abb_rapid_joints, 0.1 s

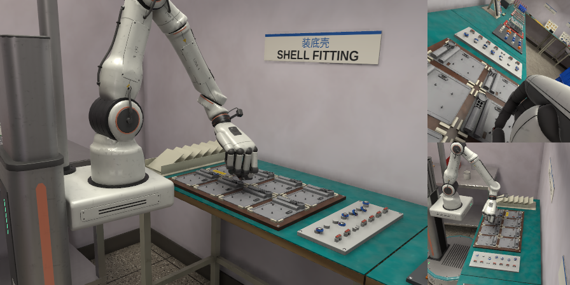R joints -8 11 135 -67 61 119, 451 -86 48, 1 -2 -100, 1 -100 2, 0, tips 24 55 155, 26 76 158, 9 64 89, -14 61 80, -31 59 73. Torso joints 484. Base. Camera -341 -998 456, 58 78 -23, 81 -59 2
MoveAbsJ [-8.0,10.7,134.8,-67.1,61.3,119.3], vmax, fine, tool0;
g_MoveTo 0.0;
Set_thumb [24.1,54.6,154.7];
Set_index [26.1,76.2,157.8];
Set_middle [9.2,63.7,89.4];
Set_ring [-14.2,61.1,79.7];
Set_little [-30.9,59.0,72.6];
Set_torso [484.1];
Set_base [0.0,0.0,0.0];

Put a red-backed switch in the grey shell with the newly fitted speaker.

MoveAbsJ [-15.7,10.8,134.6,-62.6,64.7,120.5], vmax, fine, tool0;
Set_thumb [27.3,72.9,144.6];
Set_index [30.3,57.2,145.1];
Set_middle [9.2,63.7,89.3];
Set_ring [-14.4,61.5,79.2];
Set_little [-29.8,58.3,73.1];
Set_base [-0.1,0.0,0.0];
